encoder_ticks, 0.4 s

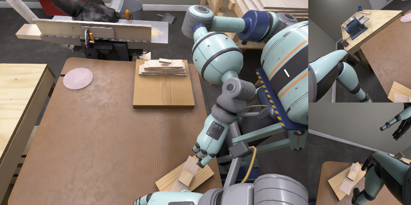R joints 98 -1 -87 103 -112 68 -125, 391 216 145, 0 0 -100, 56 83 0, 36, tips 16 11 112, 15 82 112, 7 44 74, -10 40 66. L joints 90 68 -58 108 77 -91 36, 531 365 261, -1 0 -100, -100 0 1, 96, tips 15 12 123, 21 -106 124, 4 -106 125, -13 -107 122. Torso joints 407. Camera 563 375 659, -2 -56 -83, -100 1 2
3167,2033,1062,3225,779,2823,623,36,16,11,112,15,82,112,7,44,74,-10,40,66,3076,2826,1385,3276,2922,1011,2455,96,15,12,123,21,-106,124,4,-106,125,-13,-107,122,407

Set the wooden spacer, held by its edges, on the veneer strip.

done
